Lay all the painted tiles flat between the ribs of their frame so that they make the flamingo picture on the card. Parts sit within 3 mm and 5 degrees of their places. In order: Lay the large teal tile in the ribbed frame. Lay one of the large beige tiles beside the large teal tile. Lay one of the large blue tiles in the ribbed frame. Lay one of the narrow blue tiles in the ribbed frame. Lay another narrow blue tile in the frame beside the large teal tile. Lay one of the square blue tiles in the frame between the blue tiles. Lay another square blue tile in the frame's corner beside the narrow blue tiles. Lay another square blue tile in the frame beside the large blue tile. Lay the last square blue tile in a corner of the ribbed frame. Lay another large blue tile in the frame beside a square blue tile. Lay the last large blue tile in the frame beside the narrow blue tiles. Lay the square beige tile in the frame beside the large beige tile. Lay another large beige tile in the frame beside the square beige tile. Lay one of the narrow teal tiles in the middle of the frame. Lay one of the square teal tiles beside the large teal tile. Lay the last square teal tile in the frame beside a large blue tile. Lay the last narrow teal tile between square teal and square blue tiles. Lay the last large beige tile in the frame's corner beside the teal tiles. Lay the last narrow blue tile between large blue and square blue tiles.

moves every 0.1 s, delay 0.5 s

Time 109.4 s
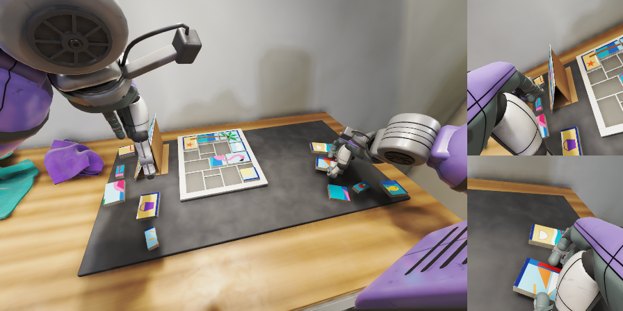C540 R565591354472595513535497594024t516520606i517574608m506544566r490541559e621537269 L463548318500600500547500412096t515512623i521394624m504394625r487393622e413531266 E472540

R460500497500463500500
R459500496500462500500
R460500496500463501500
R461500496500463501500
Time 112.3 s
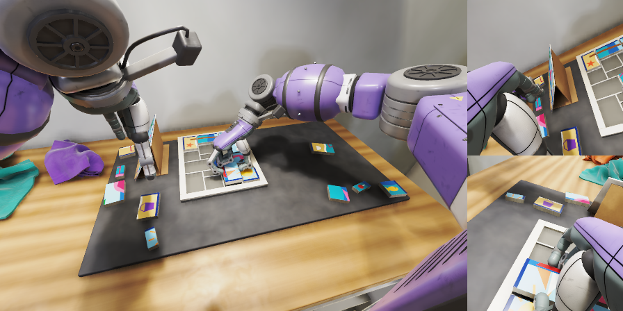C540 R499592347506593464402498478024t516520607i517573608m506544565r490542558e570531323 L463548318500600500547500412096t515512623i521394624m504394625r487393622e413531266 E472540

hold
hold
hold
R500500500500501500500
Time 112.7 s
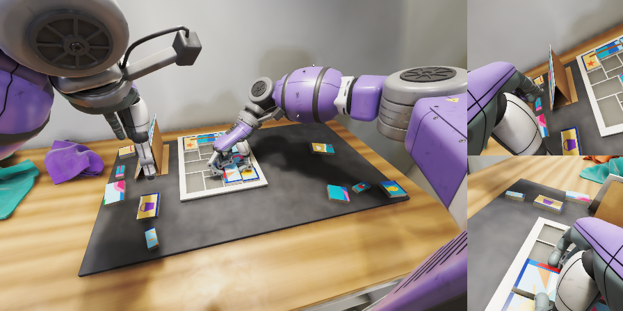C540 R499593347506593464402498478024t516520607i517573608m506544565r490542558e570532323 L463548318500600500547500412096t515512623i521394624m504394625r487393622e413531266 E472540

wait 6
Rt500502500i500498499
Rt500500499i500499500
Rt500499500i500501500
Rt500498500i500502500
Rt500496501i500504500m500500502r500500501
Ri499504500m500499505r500499504
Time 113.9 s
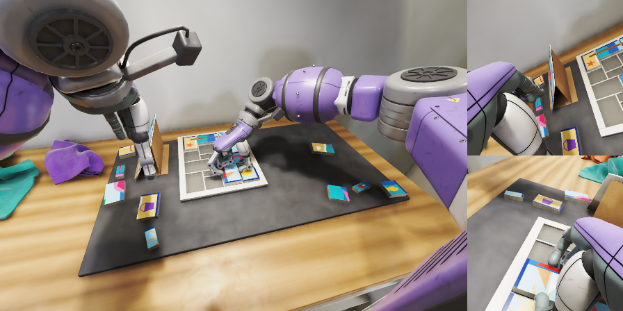C540 R499593347505593464402498479024t516520607i517573608m506544565r490542558e570532323 L463548318500600500547500412096t515512623i521394624m504394625r487393622e413531266 E472540

Rt498498501m500499505r500499505
Rt499498500m500500504r500499504
R500501499t498498500
Rt499498500
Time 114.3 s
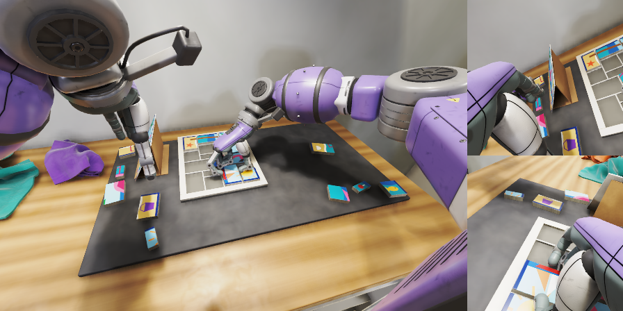C540 R499593347505593464402498479026t516518607i517575608m506544565r490542558e570532323 L463548318500600500547500412096t515512623i521394624m504394625r487393622e413531266 E472540

R500501500
Rt500499500
R501499501
R501494501t500499500
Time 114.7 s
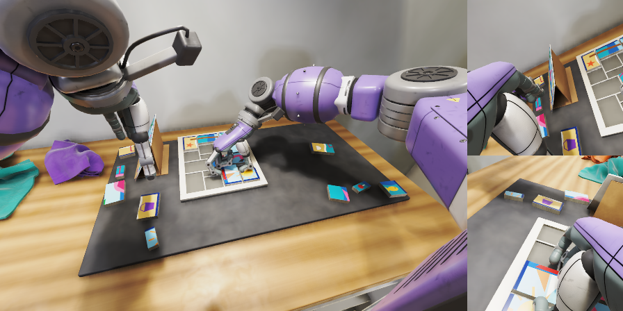C540 R499593347505593464402498479030t516516607i516578608m506544570r490541563e570532323 L463548318500600500547500412096t515512623i521394624m504394625r487393622e413531266 E472540

R500485501
R500474500t500501500m500500502r500500502
R502467497
R504466491m500500502r500499502
R507471485t501500500m500500502
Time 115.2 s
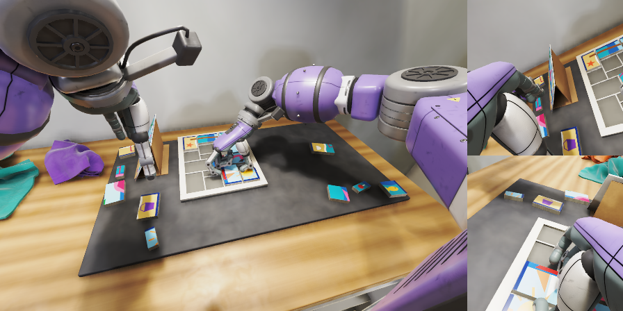C540 R499593347506593464402498479032t515515607i516578608m506544571r490541563e570532323 L463548318500600500547500412096t515512623i521394624m504394625r487393622e413531266 E472540

R510479479
R510488479
R509495482
R506499488
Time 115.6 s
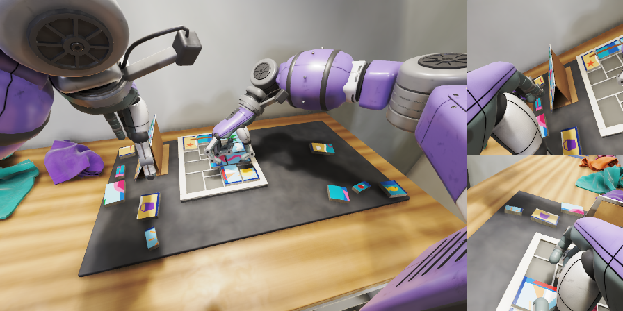C540 R499581346505593464402498479031t515515607i516578608m506544573r490541565e572528323 L463548318500600500547500412096t515512623i521394624m504394625r487393622e413531266 E472540

hold
hold
hold
B501502503
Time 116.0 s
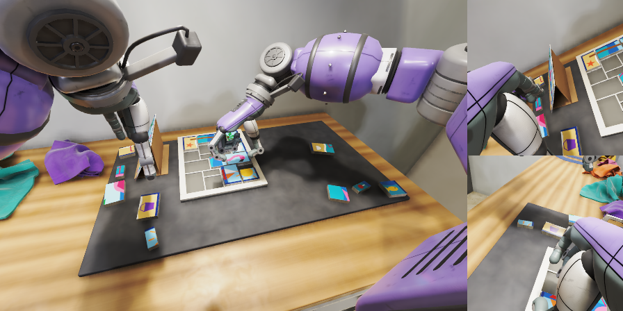C540 R503573338505593464402498479031t516515607i516578608m506544574r490540566e580524319 L463548318500600500547500412096t515512623i521394624m504394625r487393622e413531266 E472540

B503507512
B506515524
B509523536
B511529544
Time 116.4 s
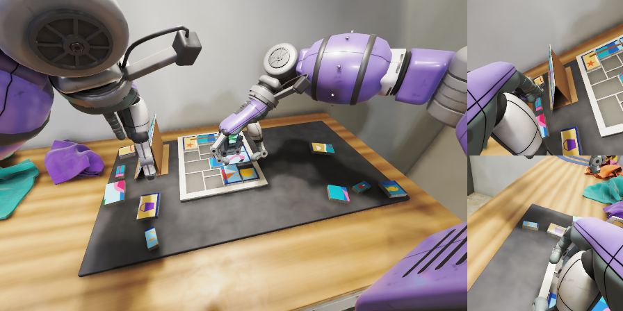C540 R504573336505593464402498479031t516515607i516578608m506544574r490540566e583523318 L463548318500600500547500412096t515512623i521394624m504394625r487393622e413531266 E472540

B512532549
B512532548
B512529544
B510524538
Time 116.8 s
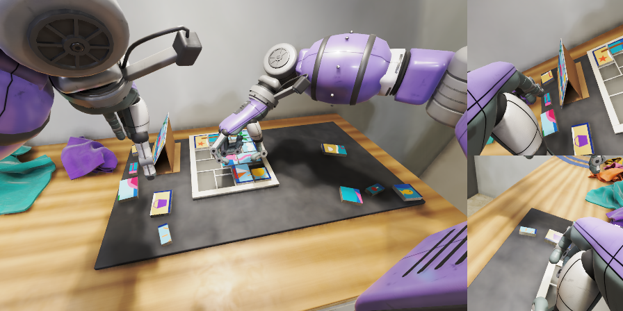C540 R504573336505593464402497479031t516515607i516578608m506544574r490540566e582524318 L463548318500600500547500412096t515512623i521394624m504394625r487393622e412531266 E472540

R501500500 B507518528
B504511517
hold
hold
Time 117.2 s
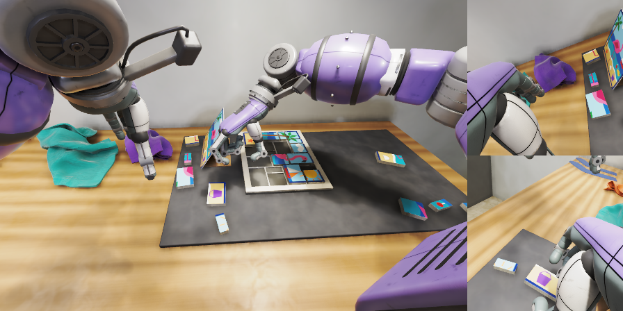C540 R504573336506593464402498479031t516515607i516578608m506544574r490540566e587523316 L463549318500600500547500412096t515512623i521394624m504394625r487393622e416531268 E472540

hold
hold
hold
hold
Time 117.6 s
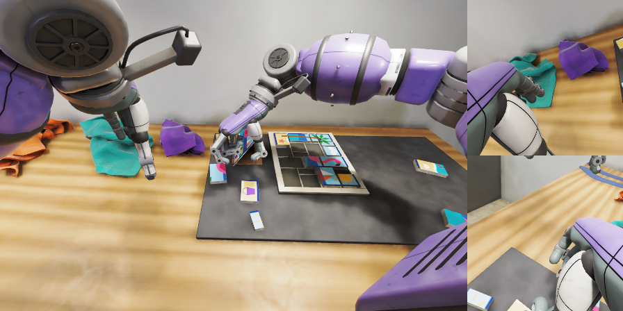C540 R504573336506593464402498479031t516515607i516578608m506544574r490540566e584523318 L463549318500600500547500412096t515512623i521394624m504394625r487393622e414531266 E472540

hold
E498500
E483500
E455500
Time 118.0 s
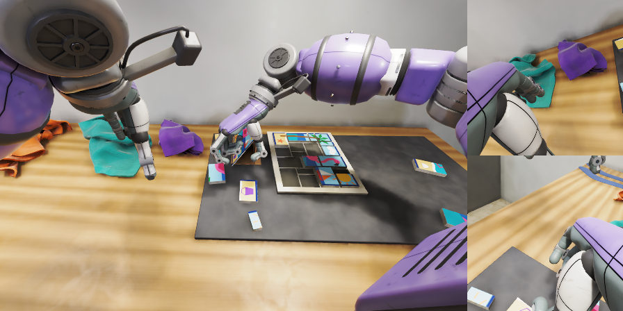C540 R504573336505593464402498479031t516515607i516578608m506544574r490540566e583523318 L463548318500600500547500412096t515512623i521394624m504394625r487393622e413531266 E472540

E422500
E400500
E397500
E416500
E448500
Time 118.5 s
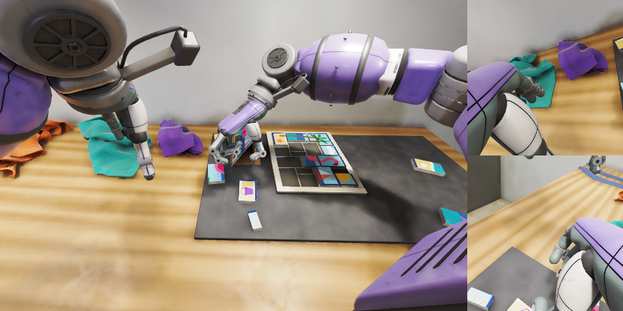C540 R502573336506593464403498477031t516515607i516578608m506544574r490540566e581524319 L462548318500600500548500412096t515512623i521394624m504394625r487393622e412531265 E471540

hold
hold
hold
hold
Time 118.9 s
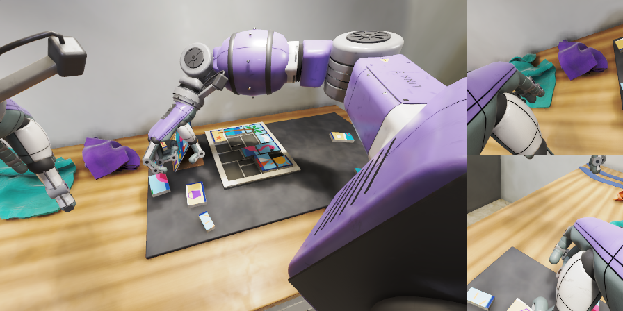C540 R466573330518593469417498444031t516515607i516578608m506544574r490540566e545524343 L434548299500600500576500435096t515512623i521394624m504394625r487393622e407531231 E450540

hold
hold
R494504501501501501500
R487510503503502503500
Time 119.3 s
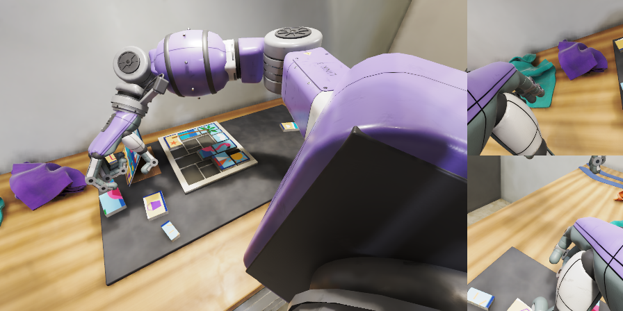C540 R449573323524593472428498430031t516515607i516578608m506544574r490540566e525523349 L424548286500600500587500450096t515512623i521394624m504394625r487393622e409531215 E439540

R477519505505504505500
R468526506507505507500
R466530506508506507500
R467530506508506507500
R477524505506504505500
R486517503504502503500
